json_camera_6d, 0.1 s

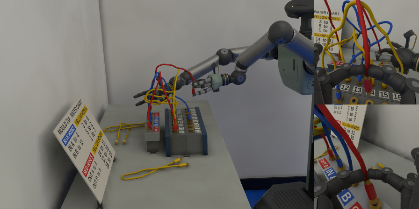R -45 -10 1900, -63 45 -64, -76 -15 63, 1, tips 0 -12 129, 23 78 145, 0 8 131, -23 77 145. L 171 -94 1838, -98 18 -8, -13 -29 95, 1, tips 0 11 129, 23 -77 146, 0 -8 131, -23 -78 145. Base. Camera 726, -5 -95 -30
{"right": {"position": [-0.045, -0.010, 1.900], "rotation": [-0.187, -0.879, -0.438, -0.757, -0.155, 0.635], "gripper": 0.001, "thumb": [0.000, -0.012, 0.129], "index": [0.023, 0.078, 0.145], "middle": [0.000, 0.008, 0.131], "ring": [-0.023, 0.077, 0.145]}, "left": {"position": [0.171, -0.094, 1.838], "rotation": [-0.144, -0.942, -0.303, -0.126, -0.286, 0.950], "gripper": 0.001, "thumb": [0.000, 0.011, 0.129], "index": [0.023, -0.077, 0.146], "middle": [0.000, -0.008, 0.131], "ring": [-0.023, -0.078, 0.145]}, "base": [0.000, 0.000, 0.000]}

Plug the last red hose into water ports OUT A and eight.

{"right": {"position": [-0.046, -0.003, 1.900], "rotation": [-0.188, -0.879, -0.437, -0.757, -0.154, 0.635], "gripper": 0.000, "thumb": [0.000, -0.003, 0.124], "index": [0.023, 0.077, 0.145], "middle": [0.000, -0.008, 0.122], "ring": [-0.023, 0.078, 0.145]}, "left": {"position": [0.171, -0.094, 1.837], "rotation": [-0.144, -0.942, -0.303, -0.126, -0.286, 0.950], "gripper": 0.000, "thumb": [0.000, 0.003, 0.124], "index": [0.023, -0.077, 0.145], "middle": [0.000, 0.006, 0.122], "ring": [-0.023, -0.077, 0.145]}, "base": [0.000, 0.000, 0.000]}
